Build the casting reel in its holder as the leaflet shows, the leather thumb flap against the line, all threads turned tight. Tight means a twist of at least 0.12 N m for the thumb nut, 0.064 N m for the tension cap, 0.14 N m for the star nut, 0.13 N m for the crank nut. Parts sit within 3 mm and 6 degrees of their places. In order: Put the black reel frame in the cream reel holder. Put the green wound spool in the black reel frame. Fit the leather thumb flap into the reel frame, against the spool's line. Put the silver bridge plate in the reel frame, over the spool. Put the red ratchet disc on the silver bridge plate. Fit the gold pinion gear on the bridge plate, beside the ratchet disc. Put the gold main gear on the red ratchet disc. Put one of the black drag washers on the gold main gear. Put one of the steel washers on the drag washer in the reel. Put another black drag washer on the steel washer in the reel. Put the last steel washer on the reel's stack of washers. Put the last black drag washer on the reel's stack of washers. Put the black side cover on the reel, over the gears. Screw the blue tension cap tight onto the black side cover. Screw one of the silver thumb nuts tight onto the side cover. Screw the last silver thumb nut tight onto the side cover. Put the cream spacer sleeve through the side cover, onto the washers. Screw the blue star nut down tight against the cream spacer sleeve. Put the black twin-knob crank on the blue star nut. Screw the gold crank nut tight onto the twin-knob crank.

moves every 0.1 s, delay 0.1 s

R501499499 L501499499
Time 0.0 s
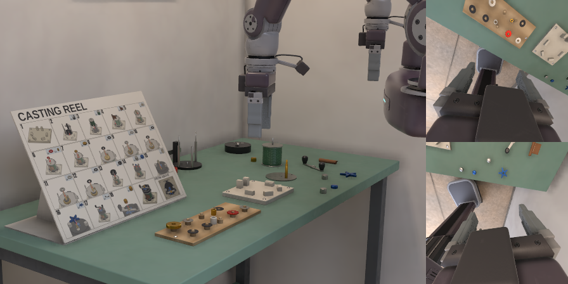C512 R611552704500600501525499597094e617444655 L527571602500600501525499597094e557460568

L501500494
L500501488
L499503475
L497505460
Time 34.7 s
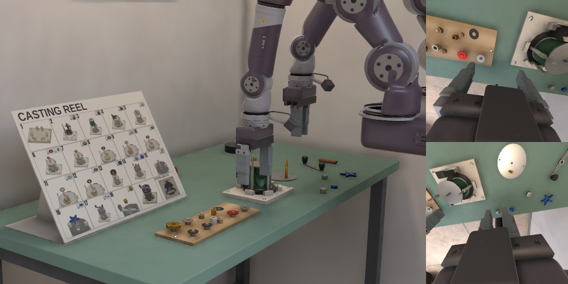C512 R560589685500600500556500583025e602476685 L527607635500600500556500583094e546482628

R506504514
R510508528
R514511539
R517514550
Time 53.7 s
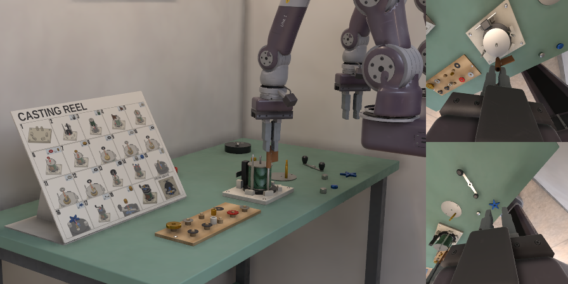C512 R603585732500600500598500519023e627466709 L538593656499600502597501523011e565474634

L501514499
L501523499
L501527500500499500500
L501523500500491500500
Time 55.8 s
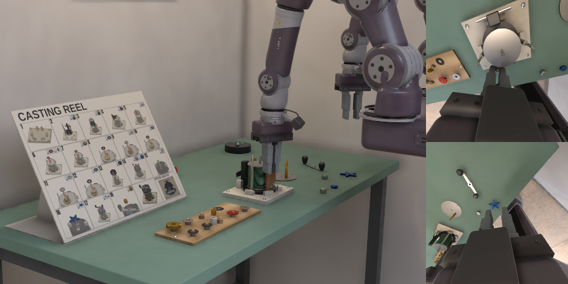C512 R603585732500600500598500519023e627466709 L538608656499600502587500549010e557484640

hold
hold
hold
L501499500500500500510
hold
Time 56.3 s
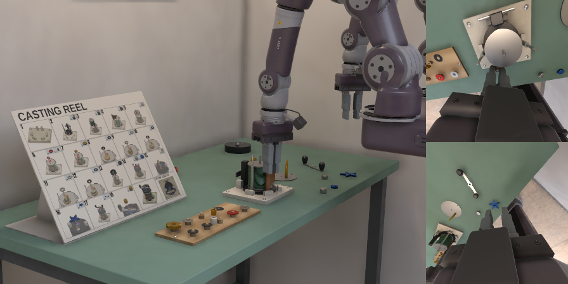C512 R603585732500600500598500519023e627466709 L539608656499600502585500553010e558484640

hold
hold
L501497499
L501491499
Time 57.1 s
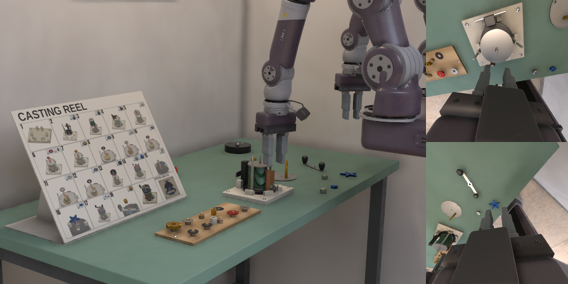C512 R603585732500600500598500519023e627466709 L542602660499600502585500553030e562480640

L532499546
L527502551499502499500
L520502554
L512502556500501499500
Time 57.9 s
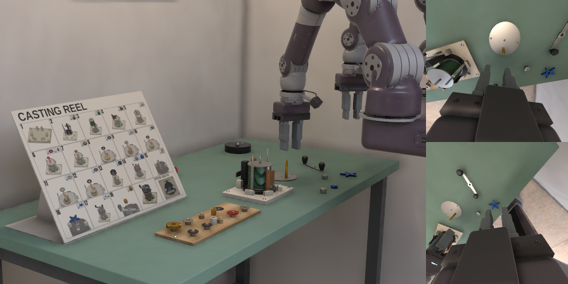C512 R604585732500600500598500519023e627466709 L555602701500600499586500550030e573489661

L498513516
L499511507
L499507501
L500503499
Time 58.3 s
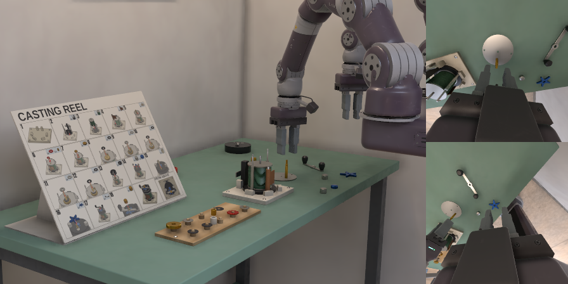C512 R604585732500600500598500519023e627466709 L554607707500600500587500550030e572495666

hold
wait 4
L500499498
hold
hold
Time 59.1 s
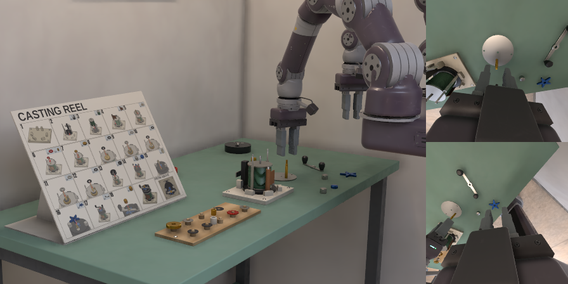C512 R604585732500600500598500519023e627466709 L554608707500600500587500550030e572496666

hold
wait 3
L500503498500497500500
L501509498500494500500
L501517498
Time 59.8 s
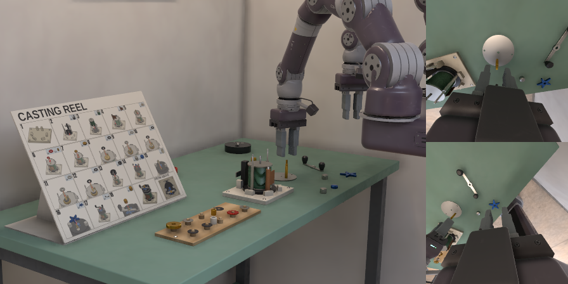C512 R604585732500600500598500519023e627466709 L554609707500600500585500552030e572496667

L501523498500498500500
L501524498
L501520499
L500514499
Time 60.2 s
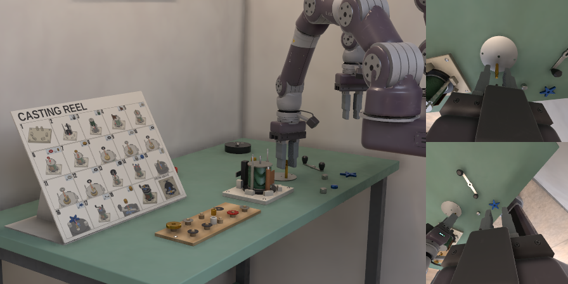C512 R603585732500600500598500519023e627466709 L554618706500600500584500555030e571503669

L500508499
L500503499
hold
hold
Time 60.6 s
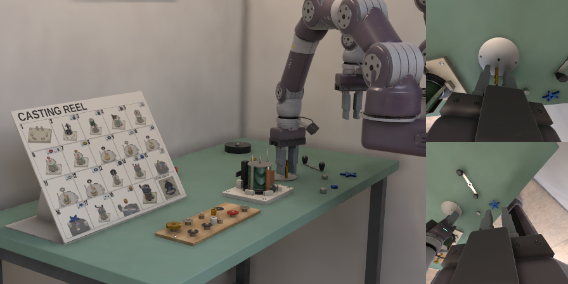C512 R604585732500600500598500519023e627466709 L554622706500600500584500555030e570506671

L500499499500500500476
hold
hold
hold
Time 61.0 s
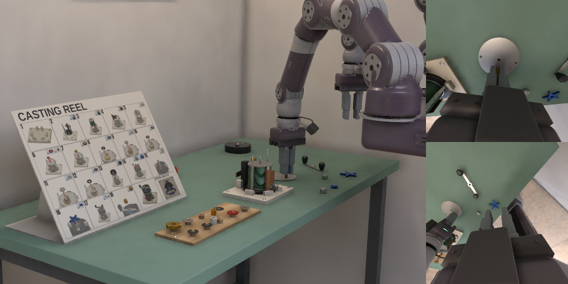C512 R604585732500600500598500519023e627466709 L554622706500600500584500555007e570506671

hold
L501499499500500500497
L501499499500500500504
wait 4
L499494498
L497487497500499500500
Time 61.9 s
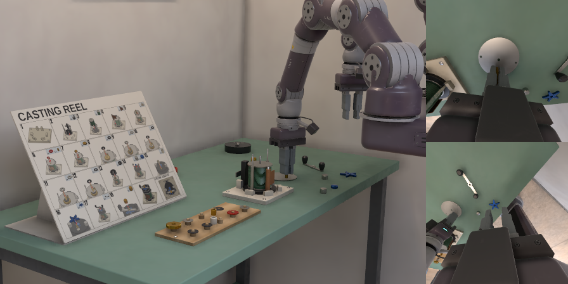C512 R604585732500600500598500519023e627466709 L554622706500600500584500555007e570506671

L491477493500496500500
L483469488500493500500
L474462481500491500500
L469460476500490500500
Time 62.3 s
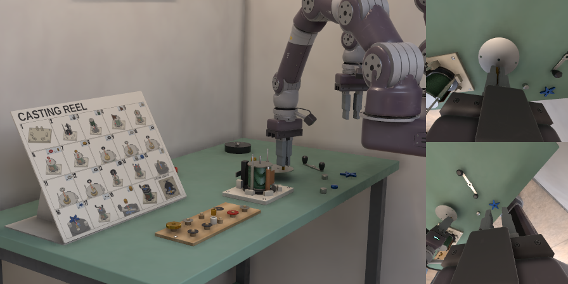C512 R604585732500600500598500519023e627466709 L550613704500600500581500559007e569499667

L468460470500489500500
L470462464499488500500
L476466458499488500500
L482469453499489500500
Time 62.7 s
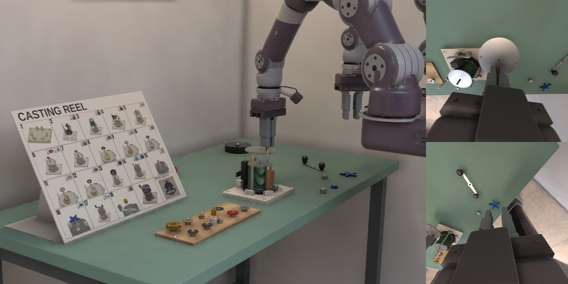C512 R603585732500600500598500519023e627466709 L537597693501600501571499571007e564487655

L490476452499490501500
L496484456499491500500
L499495465499493500500
L500505474499495500500
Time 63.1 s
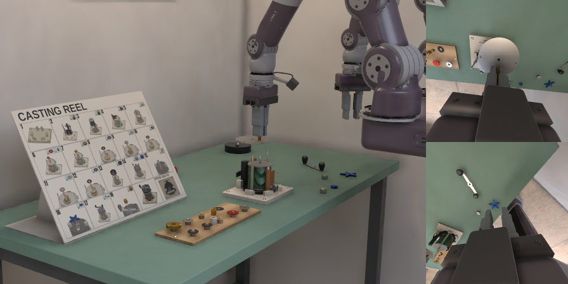C512 R604585732500600500598500519023e627466709 L532587674500600501559499580007e564477642

L500510486
L501508494500499500500
L501504499
hold
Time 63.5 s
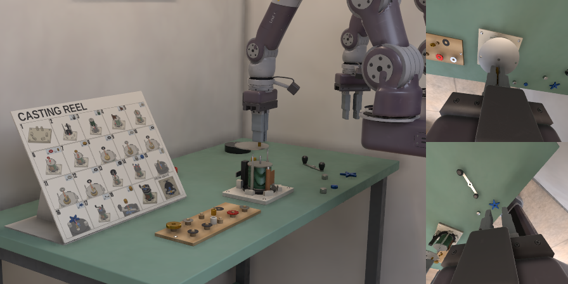C512 R603585732500600500598500519023e627466709 L532590668500600500556500583007e563477639

L501499499
hold
hold
hold
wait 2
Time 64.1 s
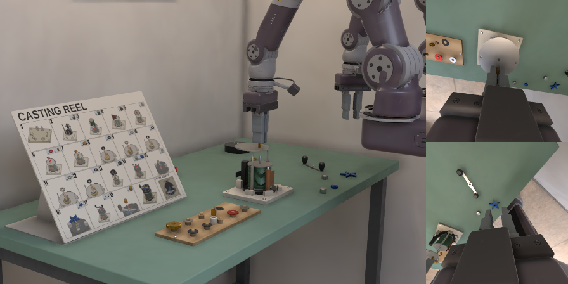C512 R603585732500600500598500519023e627466709 L532591668500600500556500583007e563477639

L507499496
L512500493
L514501492500501500500
L512503492
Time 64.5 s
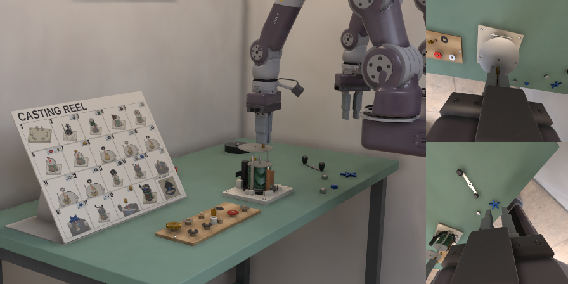C512 R603585732500600500598500519023e627466709 L535591666500600500556500583007e564476639

L507506495
L503507498
L501505499
hold
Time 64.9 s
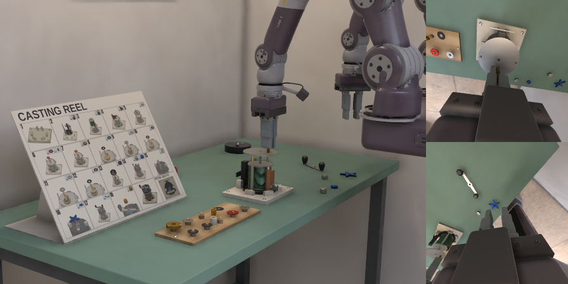C512 R603585732500600500598500519023e627466709 L537594665500600500556500583007e564477639

hold
hold
L500503499
L500508500
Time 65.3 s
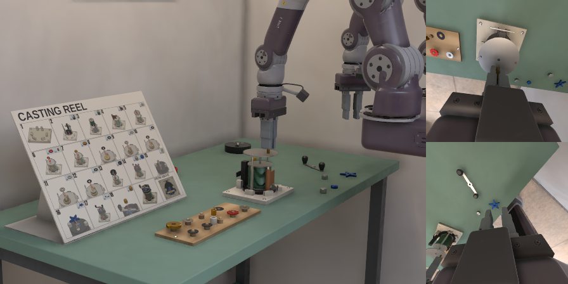C512 R604585732500600500598500519023e627466709 L537594664500600500556500583007e564477639

L500512500
L501513500
L501511499
L501507499
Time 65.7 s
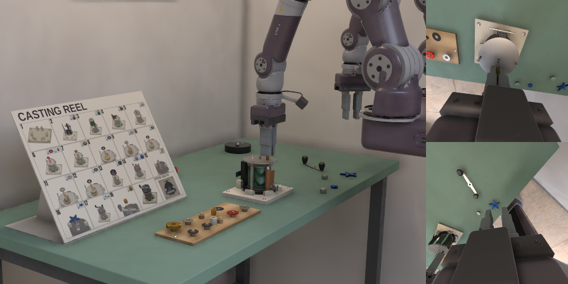C512 R603585732500600500598500519023e627466709 L537599665500600500556500583007e562480641

L501503499
L501500499
hold
hold
L500500499500500500519
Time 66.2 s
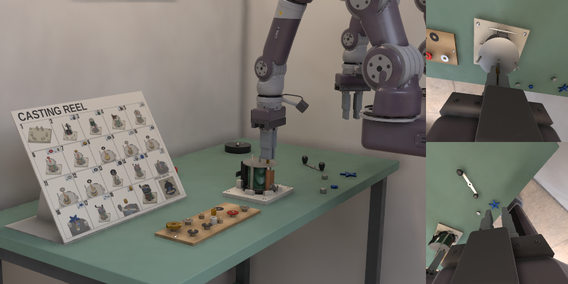C512 R603585732500600500598500519023e627466709 L537601665500600500556500583007e561481642

hold
hold
L501499499
L501498499
L501492499
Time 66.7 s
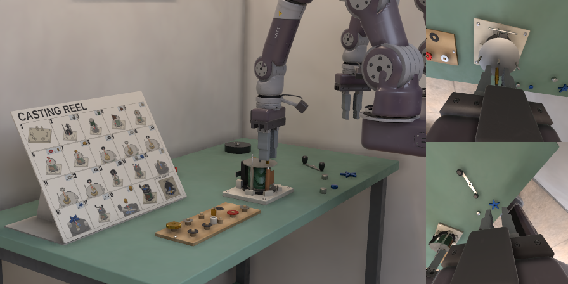C512 R603585732500600500598500519023e627466709 L537601665500600500556500583026e561482642

L500484499500500500514
L500473499
L499467495
L492471479
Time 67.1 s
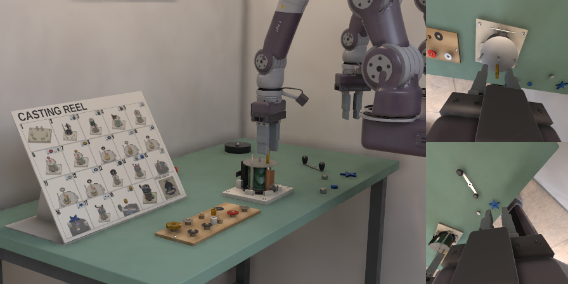C512 R603585732500600500598500519023e627466709 L537595664500600500556500583040e564477639

L484481461
L477493448
L474503442
L474513441
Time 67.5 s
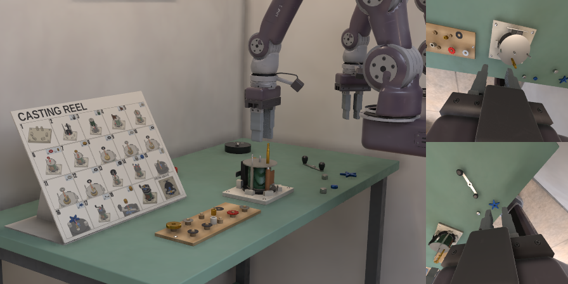C512 R604585732500600500598500519023e627466709 L531586651500600501556499583040e564472629

L475519443
L477523446
L479527450
L483532459
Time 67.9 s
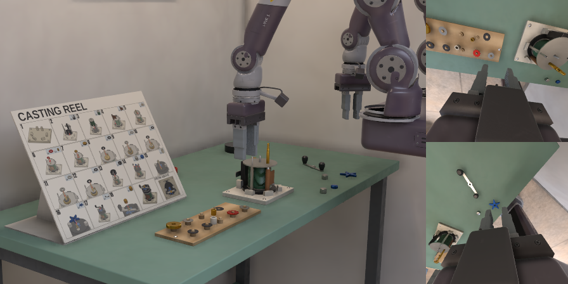C512 R603585732500600500598500519023e627466709 L520593628501600501556499583040e554476618

L488535471
L493535483
L498531491
L500523496
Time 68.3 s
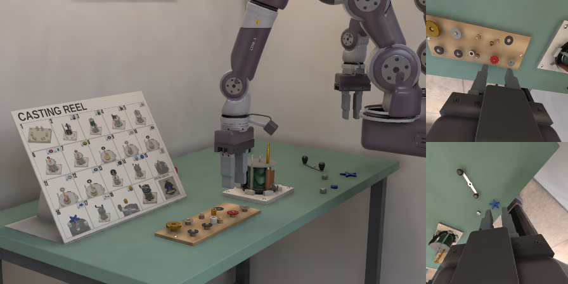C512 R603585732500600500598500519023e627466709 L514607615501600500556499583040e543486612

L501514499
L501507500
L501502500
hold
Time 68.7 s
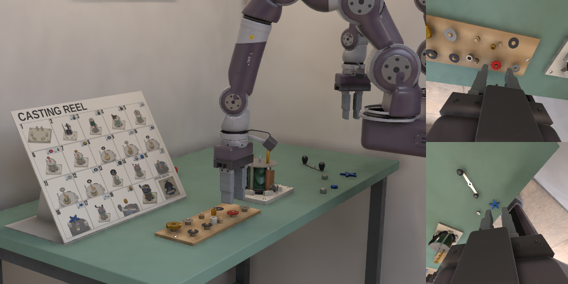C512 R603585732500600500598500519023e627466709 L514614614500600500556500583040e539492612

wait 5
L501499501
hold
L501499500
hold
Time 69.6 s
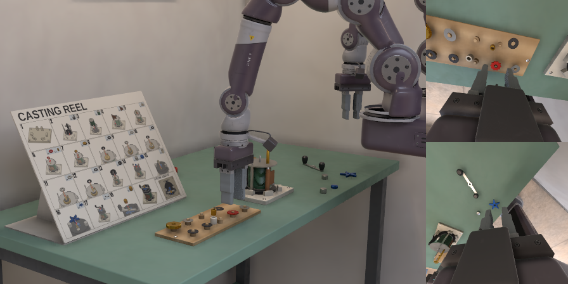C512 R603585732500600500598500519023e627466709 L514614615500600500556500583040e539492612

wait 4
L501504499
L501508498
L501512498
L501514498
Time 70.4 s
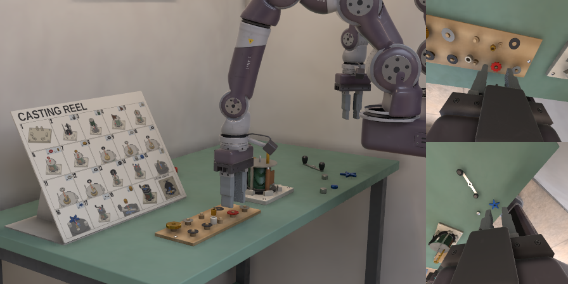C512 R603585732500600500598500519023e627466709 L514617614500600500556500583040e539493612

L501512499
L501507500
L501503500
hold
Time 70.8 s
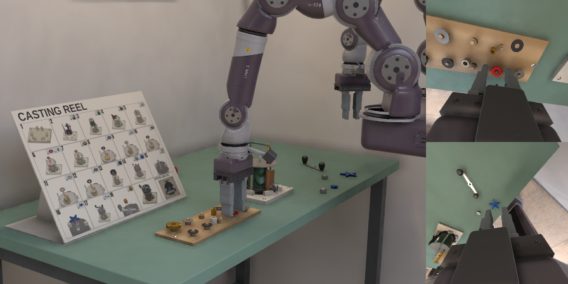C512 R603585732500600500598500519023e627466709 L514621614500600500556500583040e536497612

hold
L501499500501500500484
hold
hold
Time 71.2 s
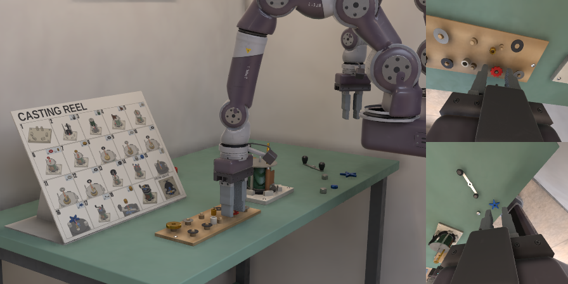C512 R603585732500600500598500519023e627466709 L514621614500600500556500583028e536498612

L501499500500500500495
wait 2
L501493499
L501486501
L505477509
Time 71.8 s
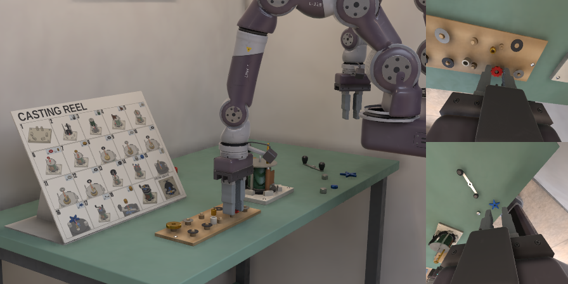C512 R603585732500600500598500519023e627466709 L514620614500600501556500583027e536497612

L511472520
L517469533
L521467543
L523467548
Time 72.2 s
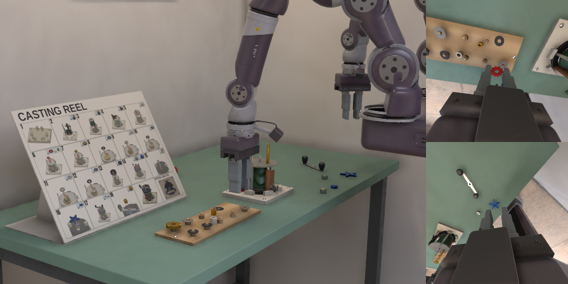C512 R603585732500600500598500519023e627466709 L519608624500600500556500583027e543488617

L524468550
L524469550500500499500
L524469550
L523471547
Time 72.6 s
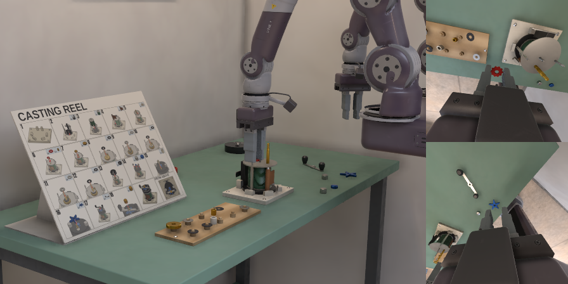C512 R603585732500600500598500519023e627466709 L528595645500600499556501583027e557477628

L521475543
L517484536501500500500
L513493529
L508502516
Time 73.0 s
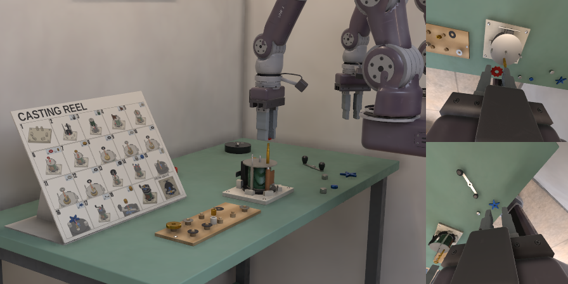C512 R603585732500600500598500519023e627466709 L536587661499600499556501583027e567473634

L504506506
L501505501
hold
hold
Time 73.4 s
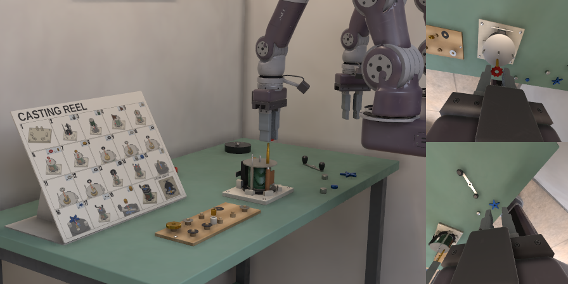C512 R603585732500600500598500519023e627466709 L537589664500600500556500583027e567474637

hold
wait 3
L501503499
L501506499
L501510500
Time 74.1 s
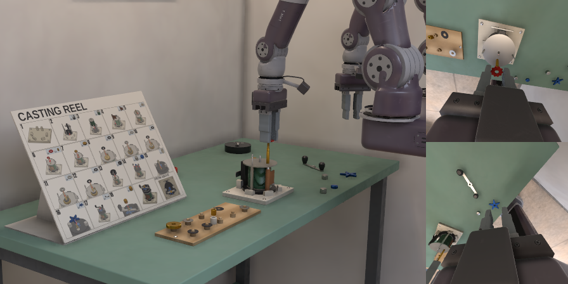C512 R603585732500600500598500519023e627466709 L537589664500600500556500583027e566474637

L500513500
L500517499
L501520499
L501520499
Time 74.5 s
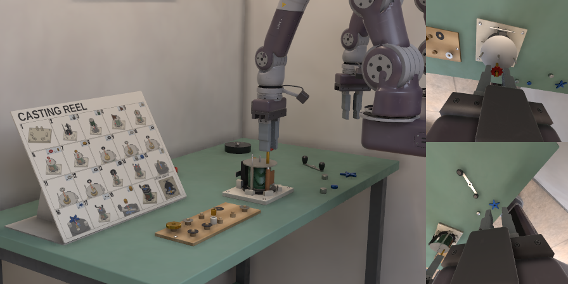C512 R603585732500600500598500519023e627466709 L537596665500600500556500583027e564478640

L501518499
L500513500501500500500
L500508500
L501504499
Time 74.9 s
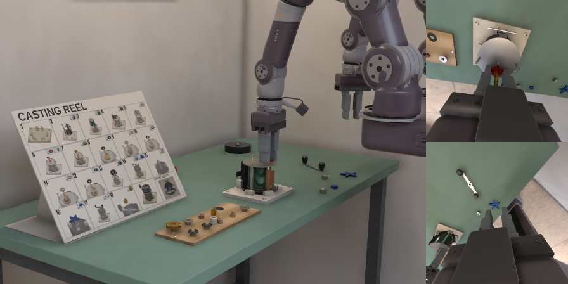C512 R603585732500600500598500519023e627466709 L537603665500600500556500583027e561483643

hold
hold
hold
L500499499500500500510
L500499499500500500509
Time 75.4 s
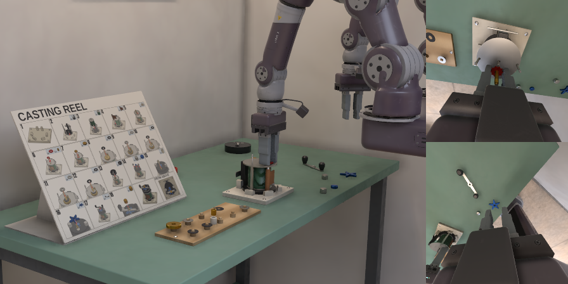C512 R603585732500600500598500519023e627466709 L537604665500600500556500583027e560484643

hold
hold
L501496500
L501491500
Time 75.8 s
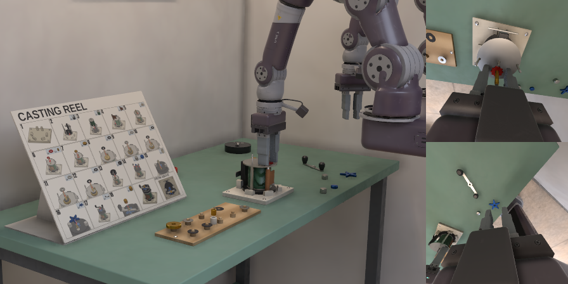C512 R603585732500600500598500519023e627466709 L537604665500600500556500583036e560484643

L501482499
L501472499
L498467495500502500490
L494468490500505500500
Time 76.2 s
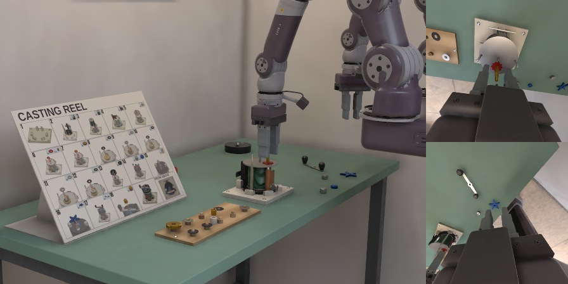C512 R603585732500600500598500519023e627466709 L537597665500600500556500583036e563479640

L487477478500508500500
L477492464499510500500
L471505455499512500500
L469513451499513500500
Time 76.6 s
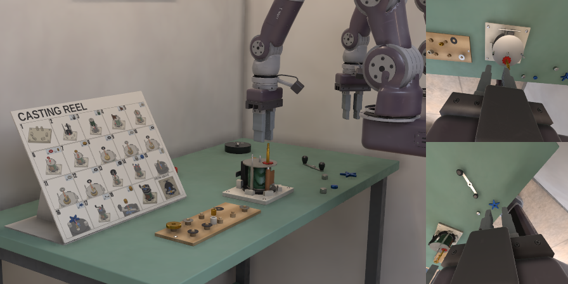C512 R604585732500600500598500519023e627466709 L532588656500600501564500576026e564473632

L469518452500513500500
L470522453500513500500
L471526454499513500500
L472529456499513501500
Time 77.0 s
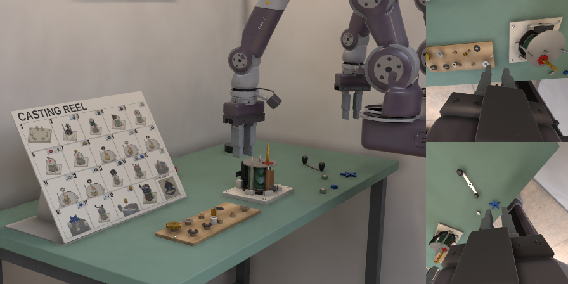C512 R603585732500600500598500519023e627466709 L518595637501600501578498563026e553478623

L475530459499512501500
L478529464499511501500
L483527473499509501500
L489525481499506501500
